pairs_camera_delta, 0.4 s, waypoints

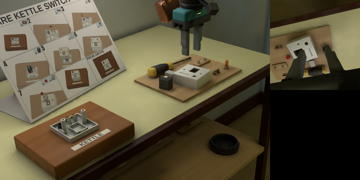R 160 -118 1159, 5 89 45, -72 34 -60, 40. Camera 577, -5 -89 -46

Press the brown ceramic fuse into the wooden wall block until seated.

position x=+107 y=+0 z=+134 rotation rx=+0.2 ry=+0.6 rz=+0.1
